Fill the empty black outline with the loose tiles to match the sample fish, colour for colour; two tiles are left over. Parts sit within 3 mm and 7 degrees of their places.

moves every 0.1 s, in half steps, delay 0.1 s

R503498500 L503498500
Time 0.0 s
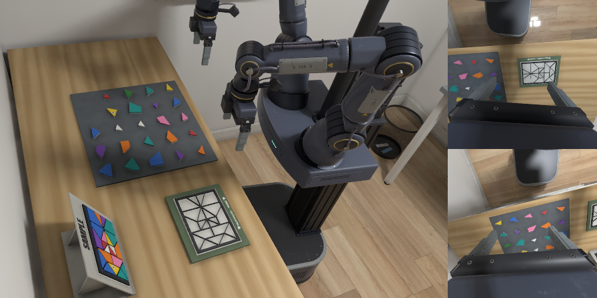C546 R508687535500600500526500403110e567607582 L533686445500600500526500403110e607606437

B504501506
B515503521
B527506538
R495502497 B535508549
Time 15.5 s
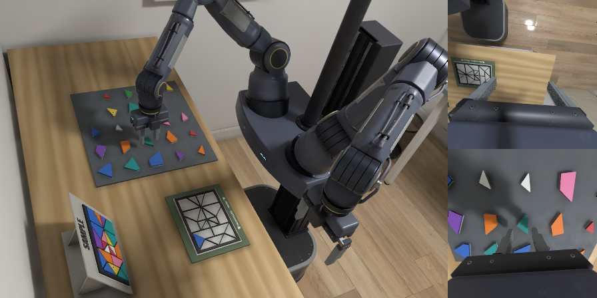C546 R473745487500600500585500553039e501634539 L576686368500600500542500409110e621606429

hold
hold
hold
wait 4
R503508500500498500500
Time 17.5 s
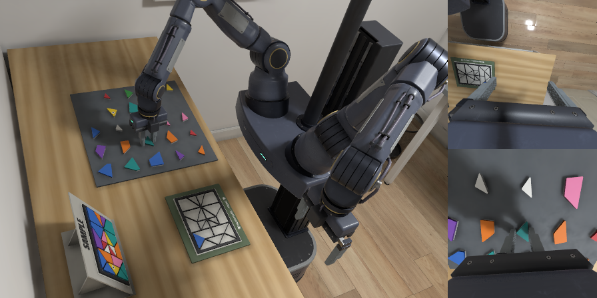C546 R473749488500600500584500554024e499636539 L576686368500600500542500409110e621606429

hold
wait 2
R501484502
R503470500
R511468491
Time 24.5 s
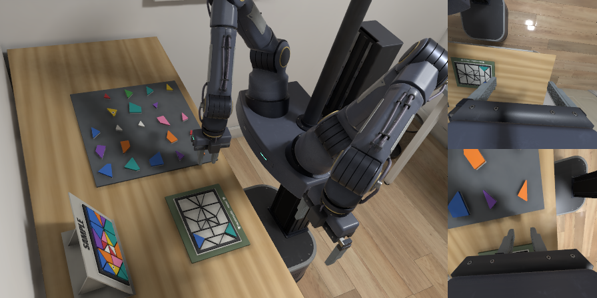C546 R521741468500600499596500528034e519622517 L576686368500600500542500409110e621606429

R461502619502508499500
R461504619500508500500
R462506616500506500500
R461510619501506502500
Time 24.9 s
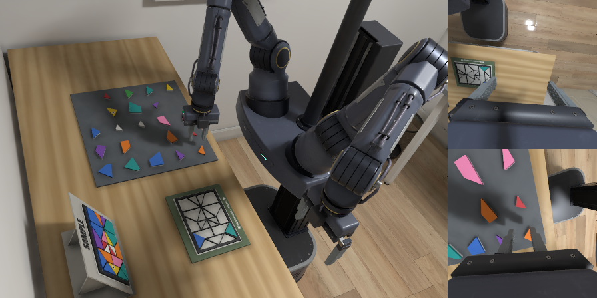C546 R512741494500600499597500522034e518618535 L576686368500600500542500409110e621606429

R464512612501508502500
R467512600500508500500
R470510588502506499500
R482508558
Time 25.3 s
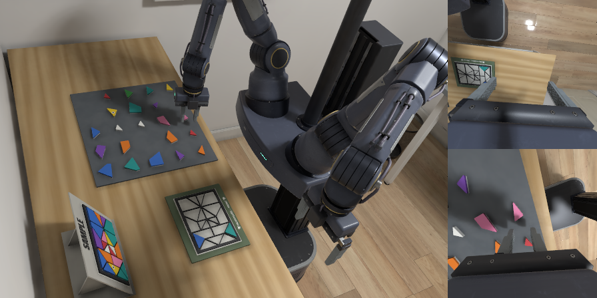C546 R504744518500600499599500517034e518616551 L576686368500600500542500409110e621606429

R492504529
R499502511
hold
hold
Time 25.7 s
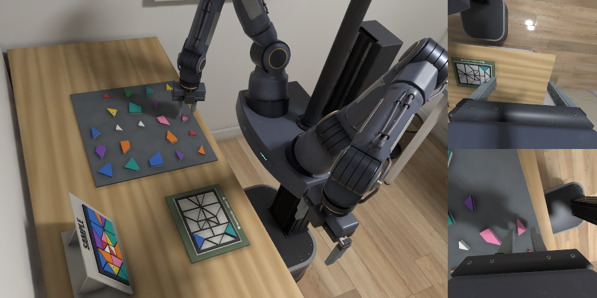C546 R502745523501600500599499517034e518617556 L576686368500600500542500409110e621606429

hold
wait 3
R502500499
hold
hold
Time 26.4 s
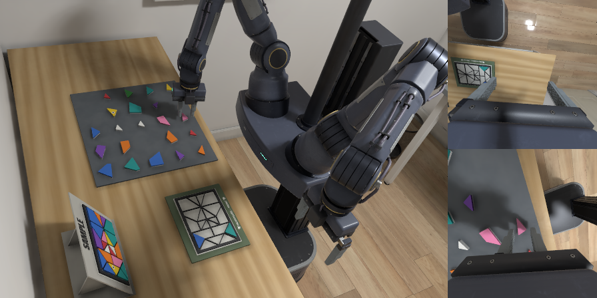C546 R502745523501600500599499517034e518617555 L576686368500600500542500409110e621606429

hold
R502506499498502501500
R502514499
R503516500
R502514499
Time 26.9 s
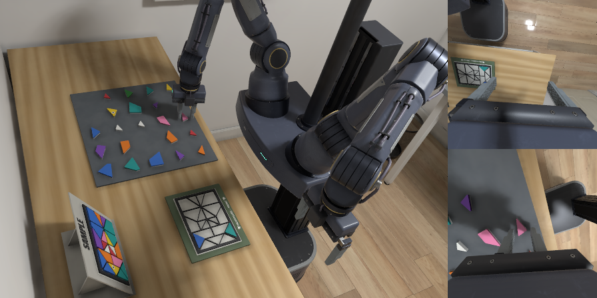C546 R502747523500600499599500516034e517618554 L576686368500600500542500409110e621606429

R501510502
hold
R501500502
R501500502500502500476
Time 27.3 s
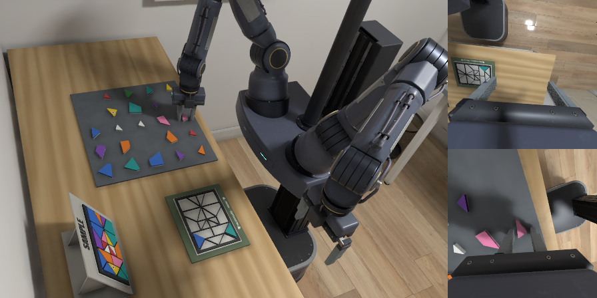C546 R502749523500600499599500516034e515619552 L576686368500600500542500409110e621606429

hold
hold
hold
hold
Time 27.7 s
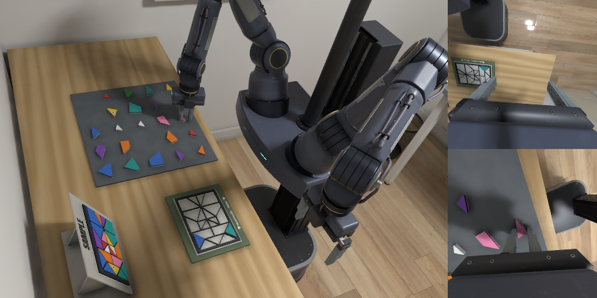C546 R502749523500600499599500515019e515619552 L576686368500600500542500409110e621606429

hold
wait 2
R503484500
R503470498
R504468486
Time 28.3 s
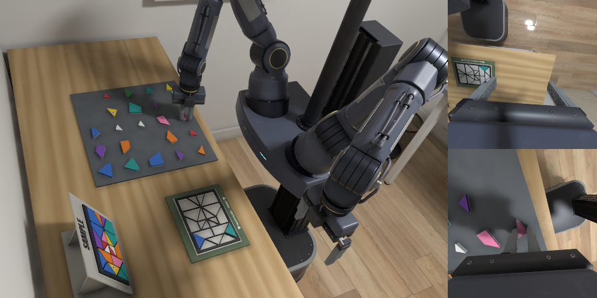C546 R502747522500600499599500515018e516618553 L576686368500600500542500409110e621606429

R507472469500502500500
R510478439500506500500
R516482411500508500500
R521490394500508500500
